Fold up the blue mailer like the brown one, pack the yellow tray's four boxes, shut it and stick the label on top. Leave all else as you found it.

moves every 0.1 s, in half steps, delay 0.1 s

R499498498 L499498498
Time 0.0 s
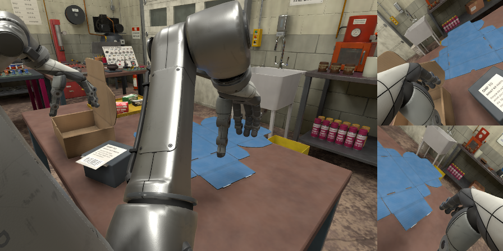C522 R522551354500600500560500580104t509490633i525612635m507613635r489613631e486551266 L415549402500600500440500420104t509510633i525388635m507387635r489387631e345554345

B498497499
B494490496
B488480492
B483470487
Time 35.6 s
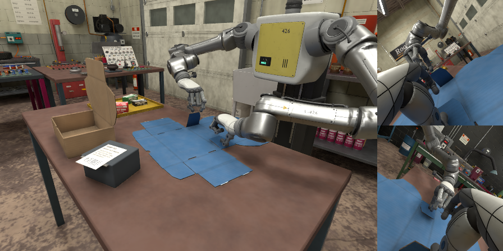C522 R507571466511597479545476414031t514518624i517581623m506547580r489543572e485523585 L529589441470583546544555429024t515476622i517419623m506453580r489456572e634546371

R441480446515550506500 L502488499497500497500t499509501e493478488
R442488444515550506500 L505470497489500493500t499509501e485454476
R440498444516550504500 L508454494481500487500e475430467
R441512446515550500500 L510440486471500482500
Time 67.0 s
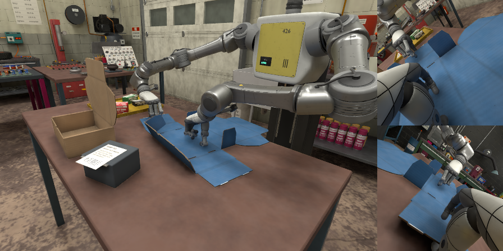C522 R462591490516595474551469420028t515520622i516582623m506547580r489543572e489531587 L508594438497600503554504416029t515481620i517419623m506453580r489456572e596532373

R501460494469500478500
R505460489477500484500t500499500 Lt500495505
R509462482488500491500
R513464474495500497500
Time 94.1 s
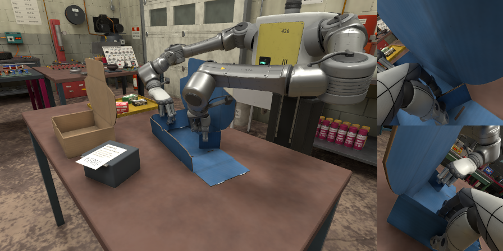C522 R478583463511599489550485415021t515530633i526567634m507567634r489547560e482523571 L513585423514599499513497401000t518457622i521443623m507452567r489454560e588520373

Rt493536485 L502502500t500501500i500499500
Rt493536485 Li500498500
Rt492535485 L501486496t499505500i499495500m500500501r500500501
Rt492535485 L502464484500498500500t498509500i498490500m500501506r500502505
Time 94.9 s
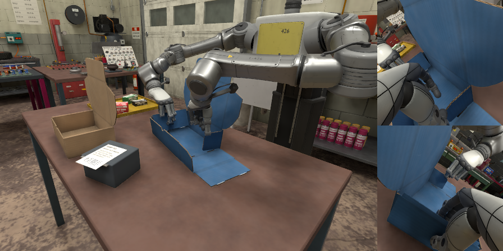C522 R478583463511599489550485415021t515531633i526567634m507567634r489547560e481523571 L513574418514599501528497404015t516472622i518427623m507454576r489457567e592515370

Rt492535485 L482462458517462515500e544494480
Rt492535485 L469478451525470523500m500500501r500500502
Rt492535485 L464490446530476530500t500501500r500500501
Rt492535485 L462496447531478533500
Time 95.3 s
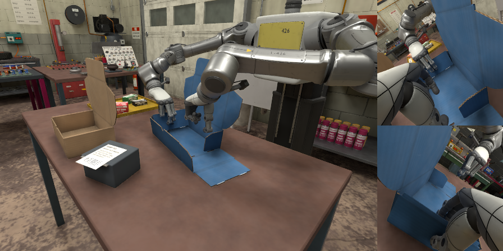C522 R478582463511599489550485415021t515531633i526567634m507567634r489547560e481523571 L508567410501599517550514415028t515480622i517419623m506453580r489457571e602514365

Rt492535485 L460496447531478533500
Rt492535485 L459496449531478533500
Rt492535485 L459498450530478534500
Rt492535485 L459502450530478534500
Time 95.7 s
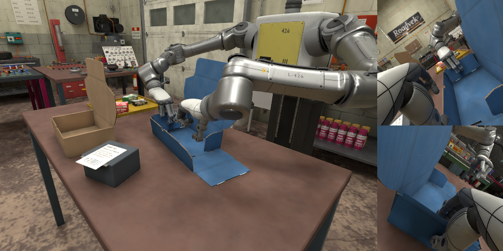C522 R478582462511599489550485415020t515531633i526567634m507567634r489547560e481523571 L498566399474590536556544430028t515480622i517419623m506453580r489457571e609525366

Rt492535485 L460510455524484527500e481554528
Rt492535485 L458520463513492514500
Rt492535485m499487495 L464520479
Rt492535485 L483510494
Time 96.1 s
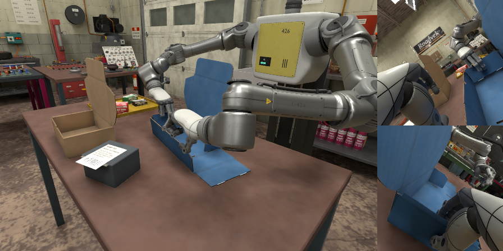C522 R478582462511599489550485415020t515531633i526567634m507567634r489547560e481523571 L488569390458578546554562443028t515480622i517419623m506453580r489457571e606535371

Rt492535485
Rt492535485
Rt492535485
Rt492535485
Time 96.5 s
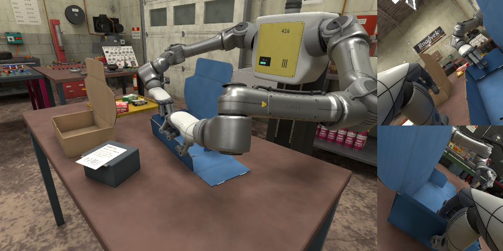C522 R478582462511599489550485415020t515531633i526567634m507567634r489547560e481523571 L487569390458579545554562443028t515480622i517419623m506453580r489457571e603536372

Rt492535485
Rt492535485 L500498502
Rt492535485i498487495
Rt492535485
Rt492535485
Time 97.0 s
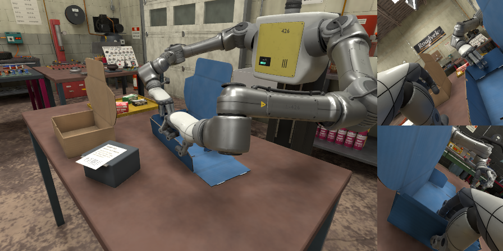C522 R478583462511599489550485415020t515531633i527567634m507567634r489547560e481523571 L487570390458579545554562443028t515480622i517419623m506453580r489457571e603536372

Rt492535485 L502498500
Rt492535485
Rt492535485 L502508500500498500500
Rt492535485 L503522503
Rt492535485 L505536503
Rt492535485 L503540503
Rt492535485 L504536501500498502500
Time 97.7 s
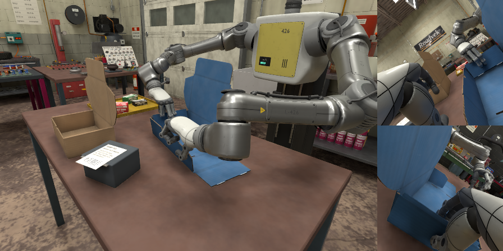C522 R478582462511599489550485415020t515531633i527567634m507567634r489547560e481523571 L487574390458579545555562443028t515480622i517419623m507453580r489457571e603538374

Rt492535485 L507528504
Rt492534485 L532510510e529504491
Rt492534485 L559492519e561500478
Rt492534485 L569488530
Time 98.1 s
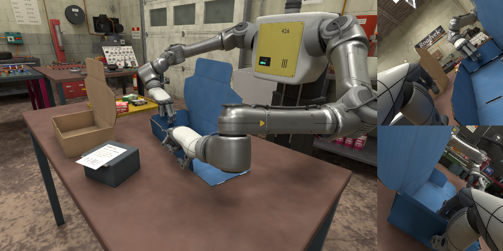C522 R478583462511599489550485415020t515531633i527567634m507567634r489547560e481523571 L489580391457578544555562444028t515480622i517419623m506453580r489457571e606541374

Rt492534485 L562490542500500500500
Rt492534485 L546492553
Rt492534485 L532494560
Rt492534485i497488496 L517494564e516496496
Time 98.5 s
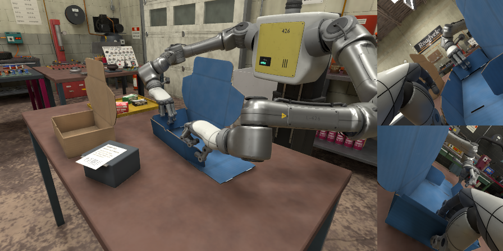C522 R478582463511599489551485415020t515531633i527566634m507568634r489547560e481523571 L502578399457579544555562444028t515480622i517419623m506453580r489457571e621542370

Rt492535485 L507494564
Rt492534485 L493492562
Rt492534485 L481494557
Rt492534485 L470496552t500498500
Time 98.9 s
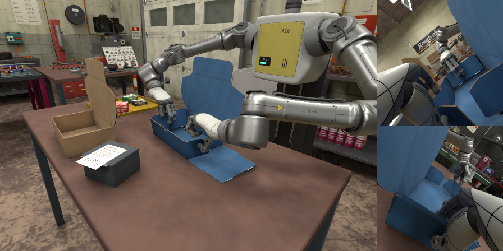C522 R478582463511599489551485415020t515531633i526567634m508568634r489547560e481523571 L503577411457579544555562444029t515481622i517419623m506453580r489457571e623541369

Rt492534485i498487495 L464498546
Rt492534485 L458498537e448500512
Rt492533486 L451500529t500499499
Rt492533486 L450502518t500499499
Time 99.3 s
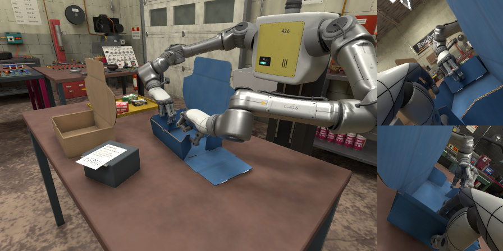C522 R478582462511599489551485415019t516532633i527567634m507567634r489547560e481523571 L496577421457579544555562444028t515480622i517419623m506453580r489457571e615541371

Rt492533486 L450502510
Rt492533485 L454502501t500499500
Rt492533486 L462502497
Rt492536485i497484495m499484494 L475502494
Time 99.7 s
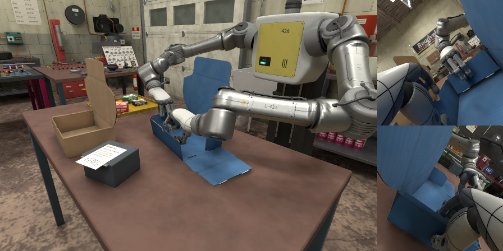C522 R478582462511599489550485415019t516532633i527567634m507567634r489547560e481523571 L485578423457579545555562444027t515479622i517419623m506453580r489457571e604542375

Rt492536485 L487498495
Rt492535485 L496498499t500501501
Rt492535485i497483494 L500498500
Rt492535485
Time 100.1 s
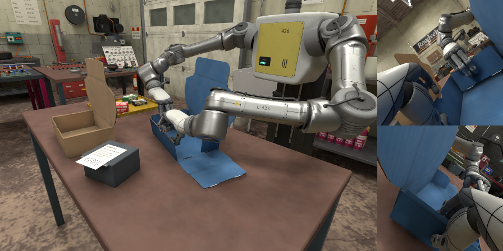C522 R478582462511599489550485415018t516533633i527567635m507566635r489547560e482523571 L481579422457579544555562444026t515478622i517419623m506453580r489457571e601543377

Rt492535485
Rt492535485 L506500500t500502500
Rt492535485 L528496505
Rt492535485 L554490505e543492478
R504496501t492535485 L577474490e565478465
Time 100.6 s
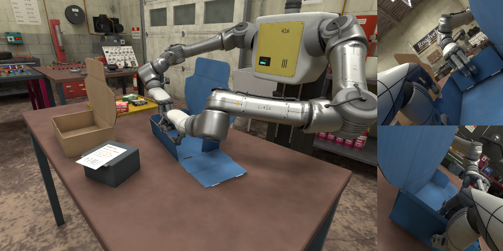C522 R478583463511599489550485415018t516533633i527566635m508566635r489547560e482523571 L483579423457579544555562444027t515479622i517419623m507453580r489457571e603543376

Rt492535485i496485494 L588460471
Rt492536485 L578454460505498495500
Rt492536485 L557456461515494491500
Rt492535485i497484494 L534470473527488484500
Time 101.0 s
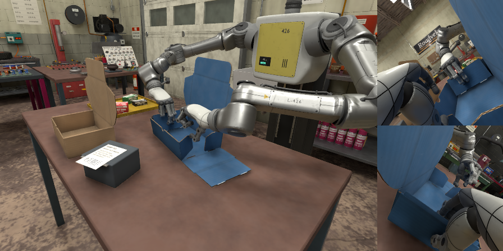C522 R478582463511599489550485415018t516532633i526566635m508566635r489547560e482523571 L499572418457579544556562445028t515480622i517419623m506453580r489457571e619537368

Rt492535485 L516486487536482478500
Rt492535485 L508494494539478475500e511496497
Rt492535485 L507496496541476475500e512492495
Rt492535485 L509496496541476475500
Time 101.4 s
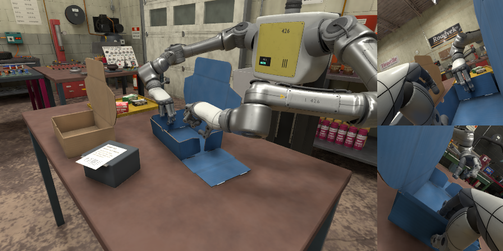C522 R478583462511599489550485415018t516533633i526566635m508566635r489547560e481523571 L504568414462573557571563467028t515480622i517419623m507453580r489457571e625535367

Rt492535485 L509498496541478475500
Rt492535485 L509498498539478475500
Rt492535485 L511498499539478475500
Rt492535485 L511496499539476475500
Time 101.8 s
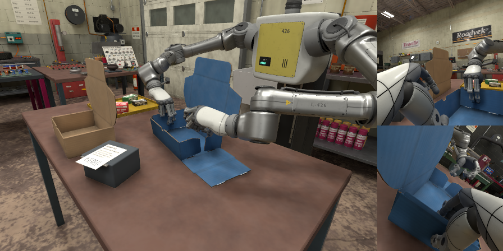C522 R478582462511599489550485415018t516532633i526566635m508566635r489547560e481523571 L505567413463561571585553498028t515480622i517419623m506453580r489457571e629533365

Rt492535485 L511498499542476473500
Rt492535485 L510498501542478473500
Rt492535485 L510500501539478475500
Rt492535485 L512500503539478475500
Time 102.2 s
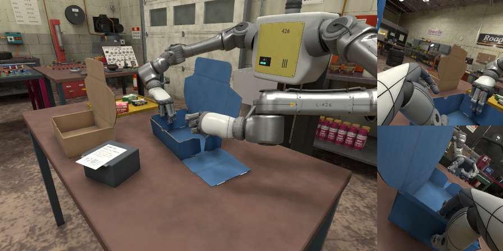C522 R478582462511599489550485415018t516532633i526566635m508566635r489547560e481523571 L507566413461545580591532527028t515480622i517419623m506453580r489457571e632528363

Rt492535485 L512500501539476475500
Rt492535485 L512498503539478475500
Rt492535485 L511502505537478476500e486458490
Rt492535485 L507510512527484482500e479472495
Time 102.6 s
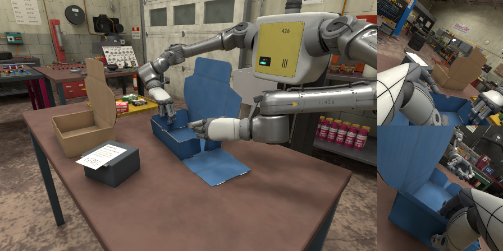C522 R478582462511599489550485415018t516532633i526566635m508566635r489547560e481523571 L509566413454528584588504547028t515480622i517419623m506453580r489457571e632521361

Rt492535485 L503516519517492490500e478488499
Rt492535485 L502514515e481500501
Rt492535485 Le492500500
Rt492535485
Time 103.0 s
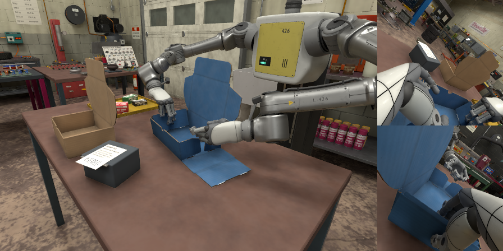C522 R478582462511599489550485415018t516532633i526566635m508566635r489547560e481523571 L509568416449520584584489553028t515480622i517419623m506453580r489457571e629517360

Rt492535485
Rt495527490i498488496m499489495 L501500502500498500500t500502501i500498501
R505496497501500502500t497509498i499496499m500496499 L501502502t499505504i500494504
R510494492503500505500t500499500i500501500m500501500 L501504502500500500500t498508507i500492507
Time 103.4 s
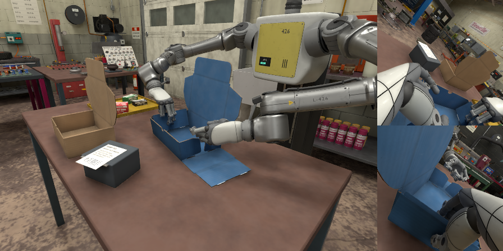C522 R478582462511599489550485415018t516532633i526566635m508566635r489547560e481523571 L510569416449521584584489554029t515480622i517419624m506453580r489457571e629517360

R513494489505500505500 L502506500t497511509i499491509
R513494491505500505500t500501499i500501500m500501500e494488482 L502510499t498507506i500496506
R513494491505500505500t500502500i500501500 L502510500t499505504i500496504
R513494491505500505500t500500499i500502499m500502499 L502510500500502500500t500501501
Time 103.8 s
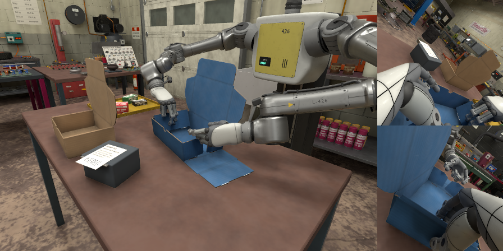C522 R480582461508599492551489415024t515528634i527568635m508568635r489547560e481521569 L510570416449521584584489554045t512492632i516408633m506453580r489457571e629519361

R513494491505500505500t500497499i500507499m500507499r500499503 L503510503t500499501
R512494493505500505500t499493500i500512500m499512500r500497506 L504510501t500499500
R509496496503500505500t498490500i499516500m499516500r500497507 L502508500
Rt498488500i499513501m498517500r500498507 L502508500
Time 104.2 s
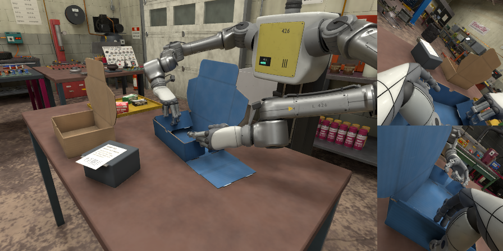C522 R482581459504600496551494414037t514523634i527575635m508576635r489546563e480519566 L510573416450521584584489553046t512491633i516406635m506453580r489457571e630521361

Rt498489500m498516499r500499505 L500510500
Rt499495500m499512499 L500514502
Rt500501500i500501500m501500500r500500502 L501516502
Rt500502500i500501500m501494501 L503518503
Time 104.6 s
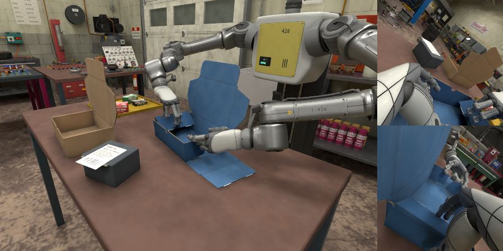C522 R482581458503600496551495414065t512511634i526588635m506596634r489543570e480519566 L510575415450521584584489553046t512491633i516406635m506453580r489457571e630524362

Rt500502500m501492501 L503520503
R500500500 L501524502t500501500i498499499
L500520500
Li497496499
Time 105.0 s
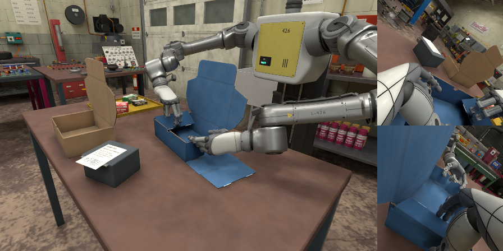C522 R482581459503600496551495414060t512513634i526589635m507589635r489543571e480519566 L510578416450521584584490553043t512491633i520410635m507453580r489457571e631527363

Lt500502500i496494499
Li495493499
L502514500i494492499m500499501
Li494491499
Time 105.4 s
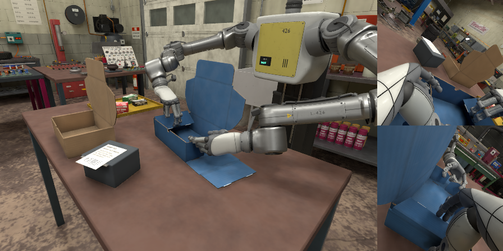C522 R482581459503600496551495414060t512513634i526589635m507589635r489543571e480519566 L510578416450522584584491553044t512491633i520410635m507453580r489457571e630526363

R498500500 Lt500502500i493491499
R496502499 Li493491498
Li492491498
Ri500499500 Li492491498
Li491491498
Rm499499500 Li490492497
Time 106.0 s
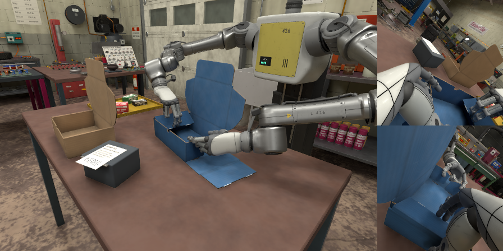C522 R482581459503600496551495414060t512513634i526589635m507589635r489543571e480519565 L510578416450522584584491553046t512492633i519407635m507452581r489457571e630527363

Lt501498497i495500496
Lt502494494i497505493m500501500
Ri499499500 L502516499t502491490i497507490
Lt502491491i497506491
Rm500498500 Lt502491495i497505495
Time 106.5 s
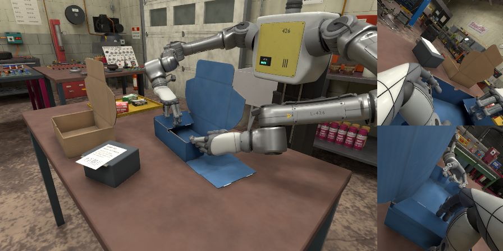C522 R482581458503600496551495414060t512513634i526589635m507589635r489543571e480519565 L510578416450522584584492553033t513485627i520418629m507453580r489457571e630527363

Ri500498500 Lt501493498i497505498
Lt501495500i497505500m500499500
Lt501496500
Lt501496500
